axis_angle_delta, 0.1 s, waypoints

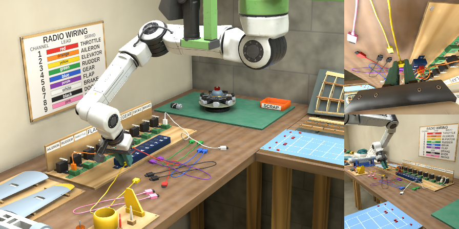R 727 192 76, 15 -51 -85, 96 28 0, 17. Base. Camera -406 1360 756, 59 -74 -31, -79 -61 -3

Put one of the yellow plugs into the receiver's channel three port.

position: -2.3 -3.1 10.0; rotation: 0.93 0.24 -0.28 17.6; gripper: 0.0
base: 0.0 0.0 0.0
